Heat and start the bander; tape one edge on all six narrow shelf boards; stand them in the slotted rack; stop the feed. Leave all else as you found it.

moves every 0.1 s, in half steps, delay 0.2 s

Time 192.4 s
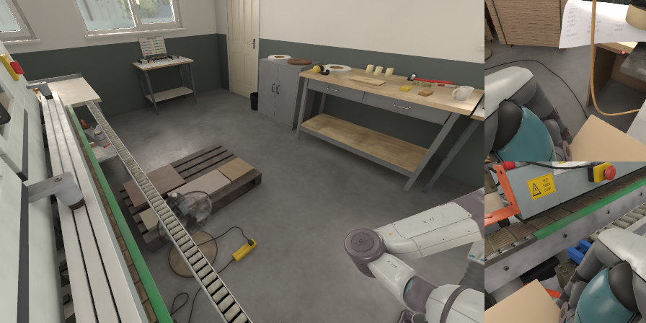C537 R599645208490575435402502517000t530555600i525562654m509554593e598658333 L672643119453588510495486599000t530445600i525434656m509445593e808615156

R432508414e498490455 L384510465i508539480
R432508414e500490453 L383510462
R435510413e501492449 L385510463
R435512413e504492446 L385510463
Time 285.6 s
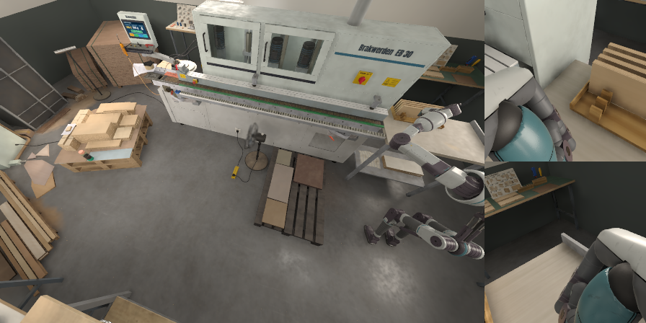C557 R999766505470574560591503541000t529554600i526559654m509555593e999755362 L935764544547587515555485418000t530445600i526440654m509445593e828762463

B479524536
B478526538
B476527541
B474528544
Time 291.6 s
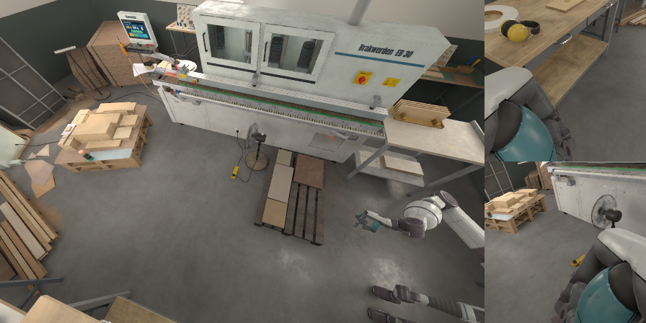C557 R677765300439574473462502593000t529554600i526559654m509555593e820755336 L633764177486587547584485552000t530445600i526440654m509445593e706762072

B545500500
B549500500
B552500499
B555500499
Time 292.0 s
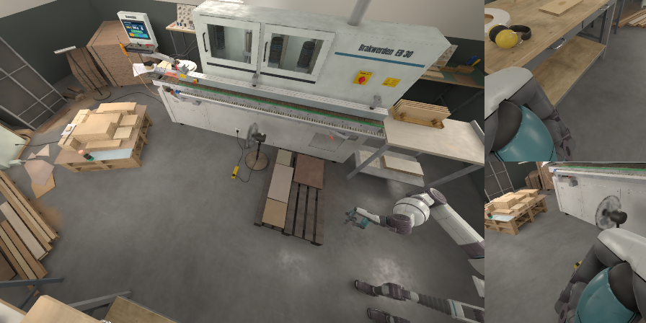C557 R660765306439574473462503593000t529554600i526559654m509555593e803755341 L617764183486587547584485552000t530445600i526440654m509445593e689762077

B559500499
B563500500
B566499500
B568499499
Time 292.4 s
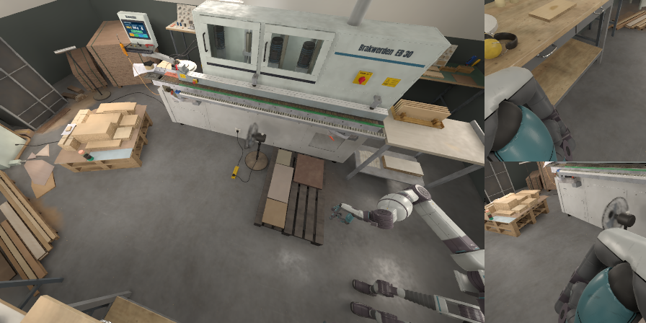C557 R638765313439574473463503593000t529554600i526559654m509555593e780755348 L594764190486587547584485552000t530445600i526440654m509445593e665762084

B570500499
B572500499
B574500499
B576500499
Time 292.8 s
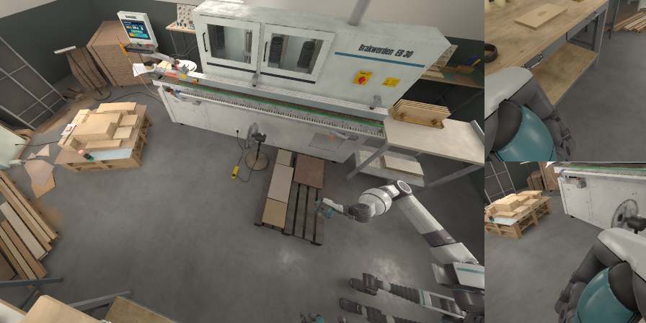C557 R611765322439574473463503593000t529554600i526559654m509555593e753755357 L567764199487587547584485551000t530445600i526440654m509445593e638762093

B578500499
B579500499
B579500499
B579500499
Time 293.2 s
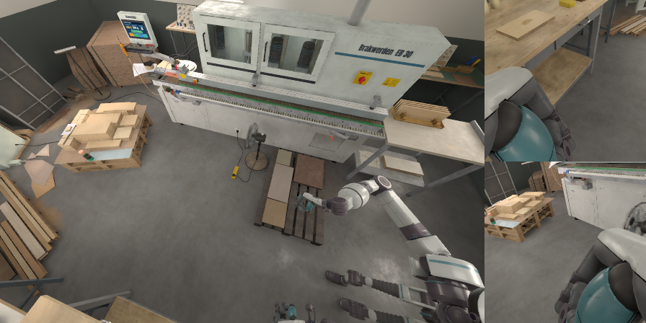C557 R577765333439574473463503593000t529554600i526559654m509555593e723755367 L533764210487587547585485551000t530445600i526440654m509445593e607762103

B579500500
B579500500
B578500499
B577500499
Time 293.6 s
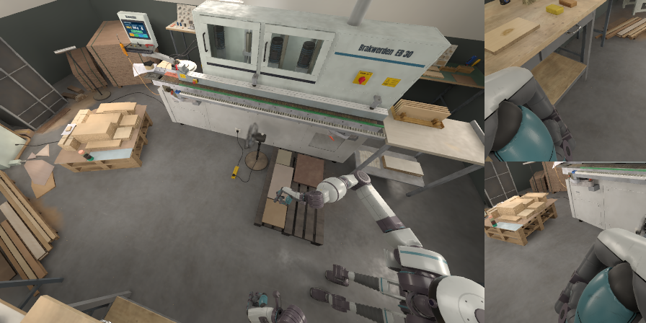C557 R550765341439574473463503593000t529554600i526559654m509555593e692755376 L505764219487587547585485551000t530445600i526440654m509445593e575762113

B576500499
B575499499
B574499499
B571500499
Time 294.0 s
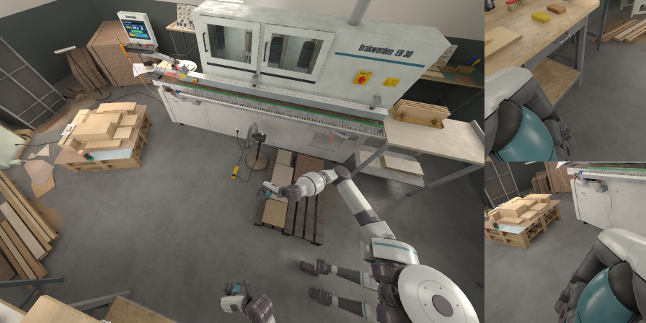C557 R519765352439574474463503593000t529554600i526559654m509555593e662755386 L475764229487587547585485551000t530445600i526440654m509445593e545762123

B569500499
B566500499
B563500500
B560500500
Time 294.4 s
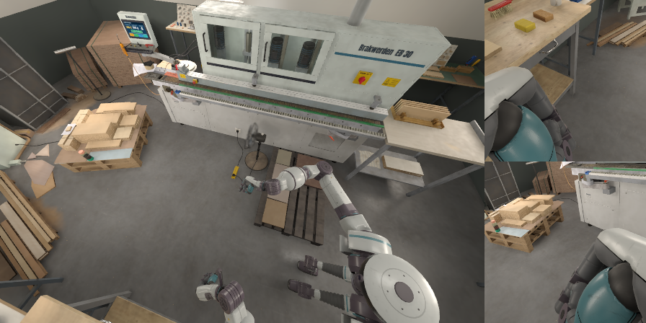C557 R492766361439574474464503593000t529554600i526559654m509555593e635755395 L447764239487587547585485550000t530445600i526440654m509445593e517762132

B557500499
B554500499
B550500499
B546500500
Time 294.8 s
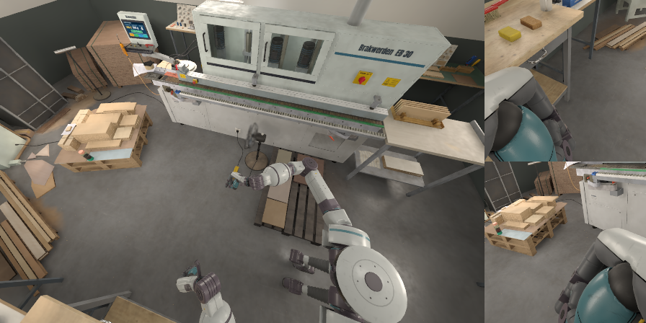C557 R466766370438574474464503593000t529554600i526559654m509555593e612755402 L421764248487587547585485550000t530445600i526440654m509445593e494762140

B541500500
B537500500
B533500499
B528500499
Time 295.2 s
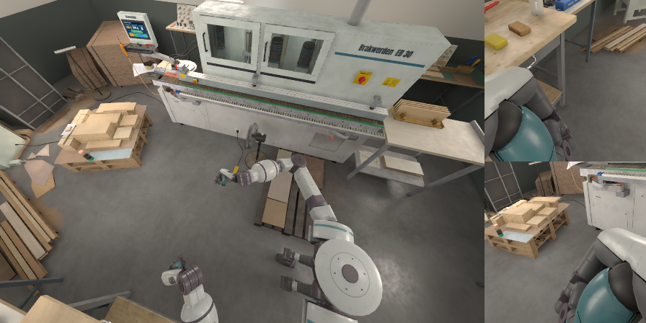C557 R449766375439574474464503593000t529554600i526559654m509555593e596755408 L404764253487587547585485550000t530445600i526440654m509445593e477762145

B523500500
B519500500
B514500500
B509500500
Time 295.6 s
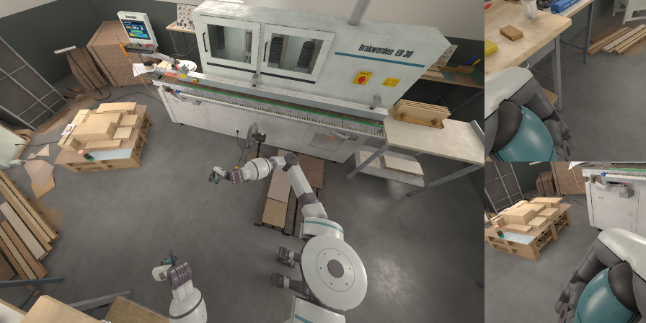C557 R440766378438574474464503593000t529554600i526559654m509555593e586755411 L395764256488587547585485550000t530445600i526440654m509445593e467762148

B505500500
B503500500
B505500500
B510500500
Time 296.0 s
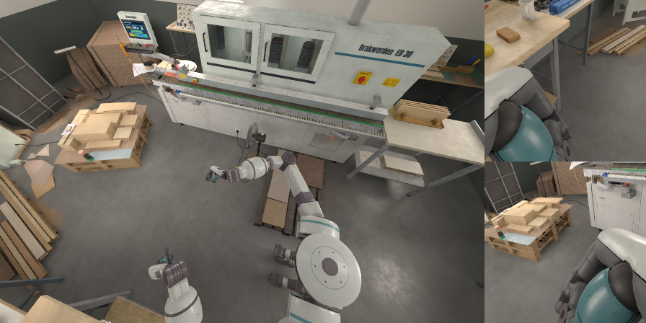C557 R437766379438574474464503593000t529554600i526559654m509555593e583755412 L392764257487587548585485550000t530445600i526440654m509445593e465762149

B516500500
B521500500
B525500500
B530500500
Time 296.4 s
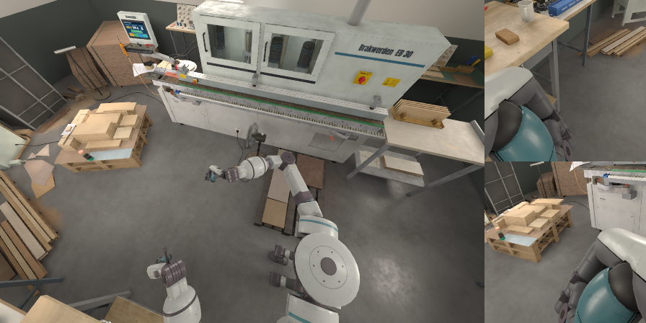C557 R432765381438574474464503593000t529554600i526559654m509555593e578755413 L386764259487587548585485550000t530445600i526440654m509445593e459762151

B534500500
B538500500
B543500500
B547500500
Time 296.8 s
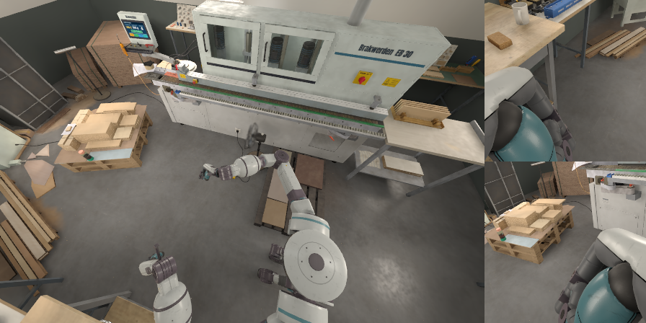C557 R421765385438574474464502593000t529554600i526559654m509555593e565755418 L376764262487587548585485550000t530445600i526440654m509445593e446762155

B551500500
B554500500
B558500500
B561500500
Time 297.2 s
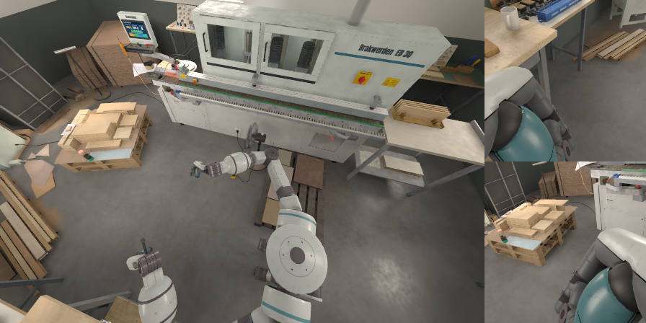C557 R402765391438574474464503593000t529554600i526559654m509555593e545755424 L356764269487587548585485550000t530445600i526440654m509445593e427762162

B564500500
B566500500
B569500500
B572500500
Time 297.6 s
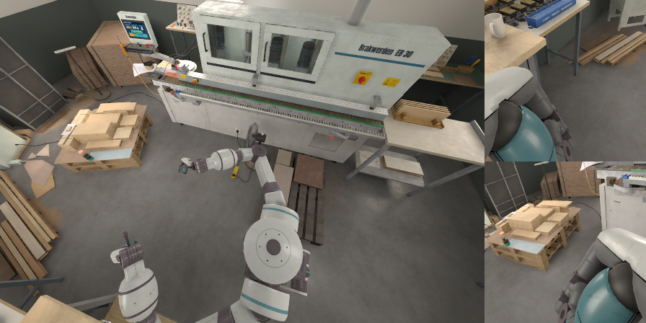C557 R378765399438574474464503593000t529554600i526559654m509555593e520755432 L332764276487587548585485550000t530445600i526440654m509445593e402762170

B574500500
B575500500
B576500500
B578500500
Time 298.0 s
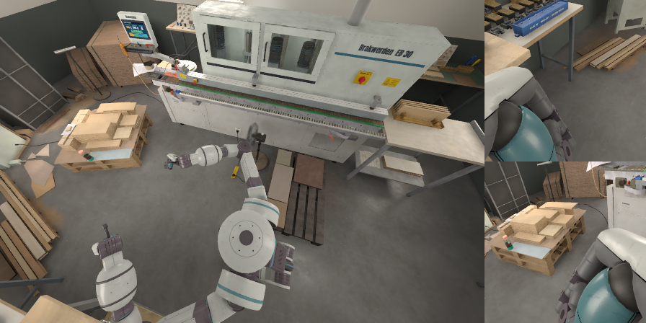C557 R349765408438574474464503593000t529554600i526559654m509555593e492755441 L304764286487587548585485550000t530445600i526440654m509445593e373762179

B579500499
B579500499
B579500500
B579500500
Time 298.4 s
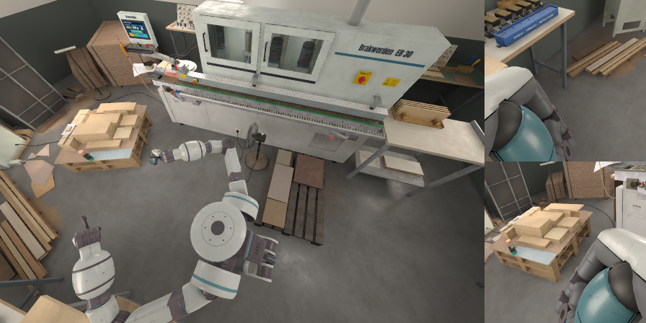C557 R319765418438574474464503593000t529554600i526559654m509555593e461755451 L273764296487587548585485550000t530445600i526440654m509445593e342762189

B579500500
B578500500
B577500500
B576500500
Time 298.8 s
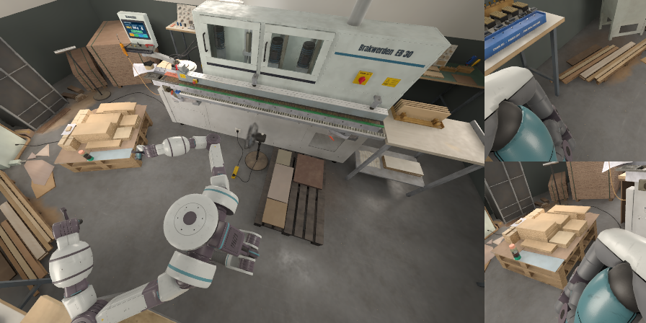C557 R287765428438574474464503593000t529554600i526559654m509555593e430755461 L242764306487587548585485550000t530445600i526440654m509445593e311762199

B574500500
B572500500
B570500500
B568500500
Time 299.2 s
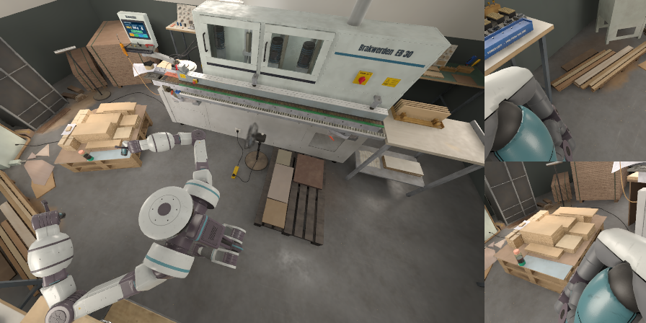C557 R257766438438574474464503593000t529554600i526559654m509555593e400755471 L212764316487587548585485550000t530445600i526440654m509445593e281762209

B565500500
B562500500
B559500500
B556500500
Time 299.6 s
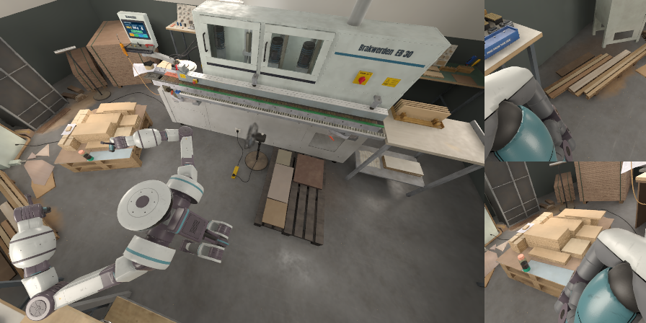C557 R228766447438574474464503593000t529554600i526559654m509555593e374755479 L182764325488587547585485550000t530445600i526440654m509445593e255762217

B552500500
B548500500
B545500500
B541500500
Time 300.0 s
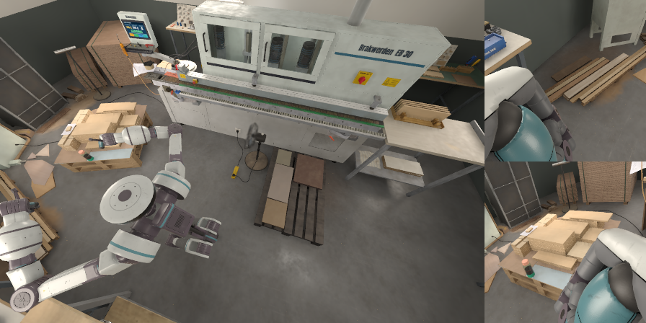C557 R209766453438574474464503593000t529554600i526559654m509555593e353755486 L163764331488587547585485550000t530445600i526440654m509445593e234762224

B536500500
B531500500
B526500500
B522500500
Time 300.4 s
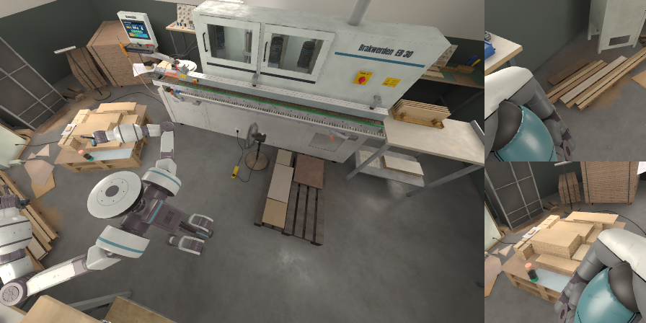C557 R192766459438574474464503593000t529554600i526559654m509555593e339755491 L146764337488587547585485550000t530445600i526440654m509445593e220762229

B517500500
B513500500
B508500500
hold
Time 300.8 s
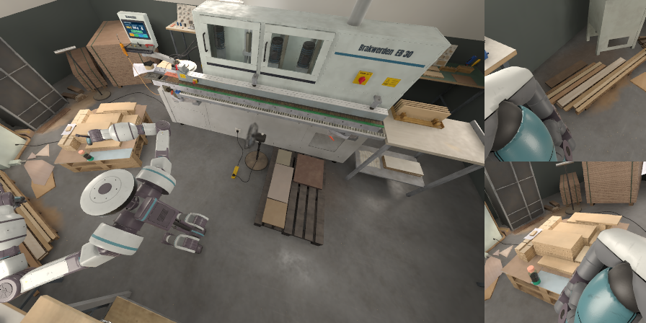C557 R186766461438574474464503593000t529554600i526559654m509555593e331755493 L140764339488587548585485550000t530445600i526440654m509445593e212762231

hold
hold
B502500499
B505501498
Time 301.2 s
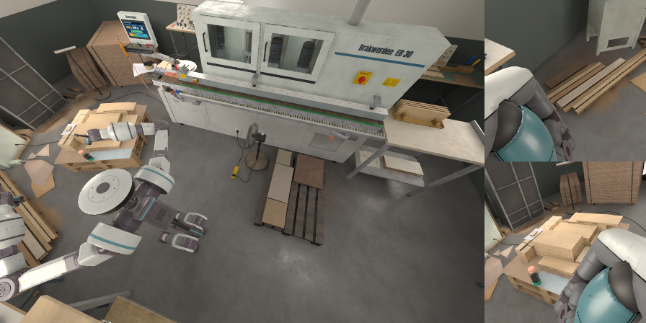C557 R185765461438574474464503593000t529554600i526559654m509555593e331755493 L139764339487587548585485550000t530445600i526440654m509445593e212762231

B509502496
B514503495
B518504492
B523505490
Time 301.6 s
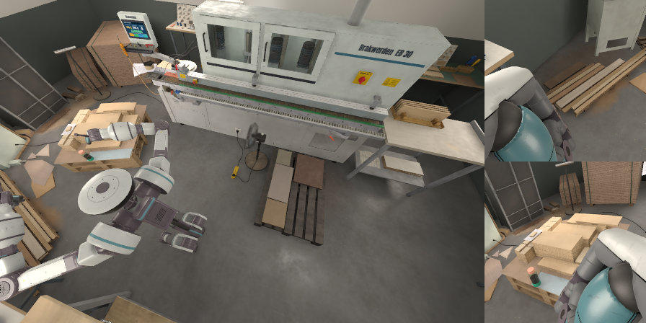C557 R183765463438574475465503594000t529554600i526559654m509555593e329755494 L137764341488587548586485549000t530445600i526440654m509445593e207762233

B527506488
B531506487
B535507485
B540508483
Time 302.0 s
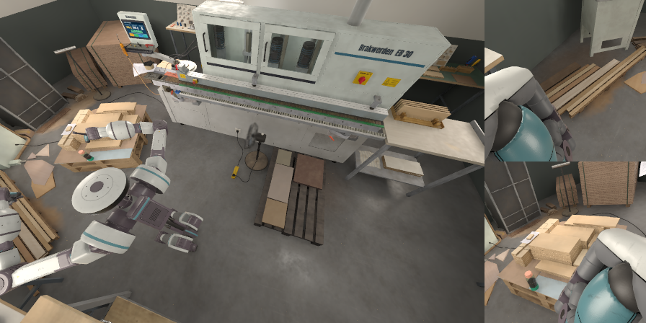C557 R178765469437574477468503595000t529554600i526559654m509555593e324755496 L127764349489587548587485547000t530445600i526440654m509445593e194762239

B544509481
B547509480
B550510478
B554511477
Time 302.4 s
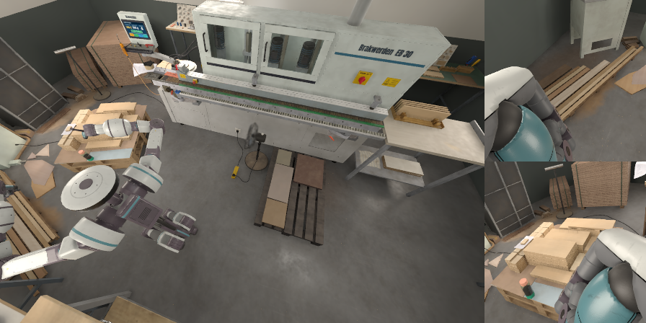C557 R168765480436574480472503596000t529554600i526559654m509555593e316755500 L112764363491587549589485542000t530445600i526440654m509445593e172762250

B557511475
B560511474
B563512473
B566513472
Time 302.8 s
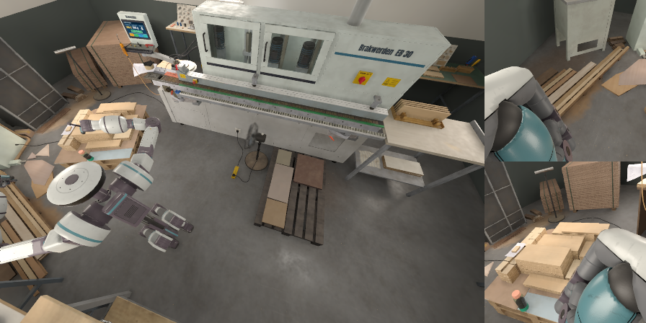C557 R157765496435574484479502598000t529554600i526559654m509555593e305755506 L093764382495587549592485536000t530445600i526440654m509445593e144762267

B569513471
B571513469
B572514469
B574514468
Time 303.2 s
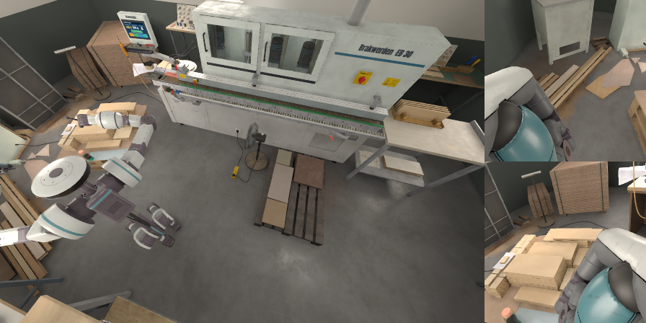C557 R144765516434574490487502599000t529554600i526559654m509555593e292755514 L071764408499587549595485529000t530445600i526440654m509445593e112762289

B575514468
B576514467
B577515467
B578515466
